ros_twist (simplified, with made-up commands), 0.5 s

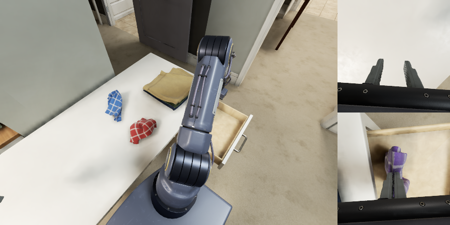R 181 -702 843, 0 -9 -100, -100 1 0, 2. L 524 257 981, 4 -8 -100, -87 -49 1, 40. Base. Head -52 54. Camera 18 -58 1568, 36 -46 -81, -78 -62 0

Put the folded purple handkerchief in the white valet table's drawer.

right_twist: {linear: {x: -0.063, y: -0.001, z: -0.043}, angular: {x: 0.00, y: 0.00, z: 0.00}}
right_gripper: {position: 0.001}
left_twist: {linear: {x: 0.000, y: 0.000, z: 0.000}, angular: {x: 0.00, y: 0.00, z: 0.00}}
left_gripper: {position: 0.040}
cmd_vel: {linear: {x: 0.000, y: 0.000}, angular: {z: 0.000}}
head: {pan: 0.00, tilt: 0.00}
